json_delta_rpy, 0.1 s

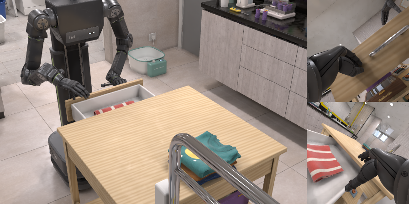R 469 -187 857, 33 33 -88, 78 43 45, 81, tips 13 -10 103, 18 88 105, 3 89 106, -11 90 102, -23 85 87. L 342 102 733, 87 -18 -46, -45 10 -89, 5, tips 13 -30 105, 18 -48 105, 4 -47 105, -10 -48 102, -23 -51 92. Base. Camera 2038 -798 1776, -72 48 -50, 55 83 -1

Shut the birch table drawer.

{"left": {"position": {"x": 7.4, "y": 0.9, "z": -0.1}, "rotation": {"roll": 0.4, "pitch": -0.3, "yaw": 0.0}, "grip": 0.08, "middle": {"middle_x": 0.1, "middle_y": -1.0, "middle_z": 0.5}}}
